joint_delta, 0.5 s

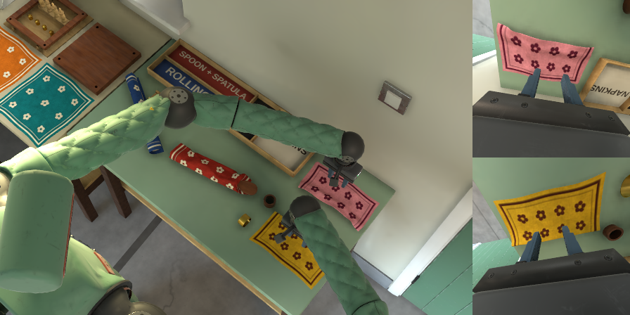R joints 78 60 -103 118 73 -73 61, 634 -301 79, 0 0 -100, 0 100 0, 43. L joints 79 -7 -97 54 84 -79 62, 863 -283 105, 0 0 -100, 0 100 0, 42. Torso joints 732. Base. Camera 16 -562 1809, 36 30 -88, 64 -77 0

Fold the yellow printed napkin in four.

R490496498494492508500500 L500500500499500500499500 B500500500
